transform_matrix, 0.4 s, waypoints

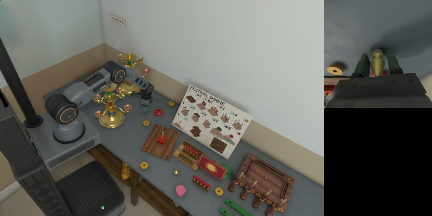R 611 63 789, 0 0 -100, 74 68 0, 44. Base. Camera -87 -790 1879, 51 50 -70, 76 -64 9
matrix: -0.676 0.737 0.000 0.611 0.737 0.676 0.005 0.063 0.004 0.003 -1.000 0.789; gripper: 0.044
base: 0.000 0.000 0.000

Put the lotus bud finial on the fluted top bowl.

matrix: -0.676 0.737 0.000 0.611 0.737 0.676 0.005 0.063 0.003 0.003 -1.000 0.789; gripper: 0.000
